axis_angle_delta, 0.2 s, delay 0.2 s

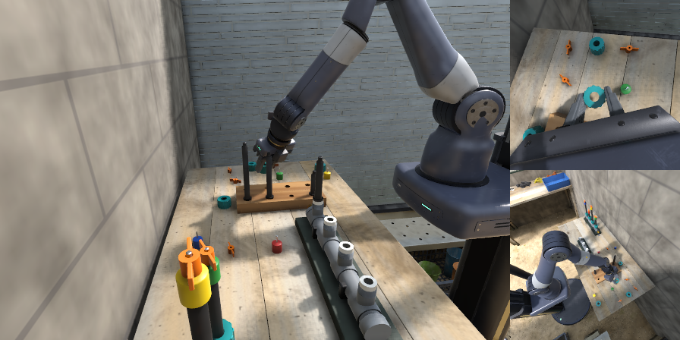R 532 -180 62, 26 -50 -83, -89 -46 0, 36. Base. Camera 628 636 401, -7 -92 -39, -99 10 -4

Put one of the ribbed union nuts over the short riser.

position: -6.2 7.6 6.0; rotation: -0.01 0.00 1.00 13.4; gripper: 2.8
base: 0.0 0.0 0.0
